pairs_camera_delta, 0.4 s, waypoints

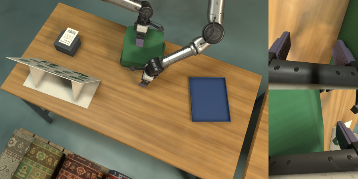R 40 -275 1486, -9 75 66, -21 63 -75, 94. L 57 -71 1566, -32 30 90, 23 -90 38, 94. Base. Camera 1449, -1 -39 -92

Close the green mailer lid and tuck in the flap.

R: position x=+5 y=-38 z=-27 rotation rx=+17.3 ry=+3.5 rz=-1.9 grip=-28 | L: position x=+1 y=+0 z=+0 rotation rx=+0.2 ry=+0.0 rz=+0.2 grip=+1 | base forward=+0 left=+0 turn_left=+0.0
